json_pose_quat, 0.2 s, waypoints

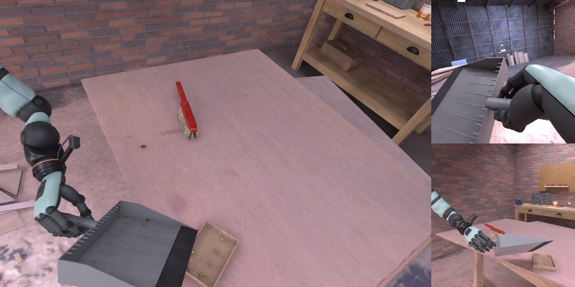R 179 -397 955, 46 -64 -61, -62 -72 29, 11, tips 14 32 124, 22 63 125, 5 53 125, -11 52 121, -29 53 109. Base. Camera 222 -725 1536, 44 53 -72, 85 -51 15
{"arm": {"position": [0.179, -0.397, 0.955], "rotation": [0.273, 0.861, -0.253, 0.347], "gripper": 0.011, "thumb": [0.014, 0.032, 0.124], "index": [0.022, 0.063, 0.125], "middle": [0.005, 0.053, 0.125], "ring": [-0.011, 0.052, 0.121], "little": [-0.029, 0.053, 0.109]}, "base": [0.000, 0.000, 0.000]}

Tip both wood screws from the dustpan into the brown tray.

{"arm": {"position": [0.162, -0.429, 0.963], "rotation": [0.308, 0.858, -0.237, 0.336], "gripper": 0.000, "thumb": [0.020, 0.069, 0.105], "index": [0.020, 0.039, 0.116], "middle": [0.005, 0.043, 0.119], "little": [-0.030, 0.053, 0.109]}}
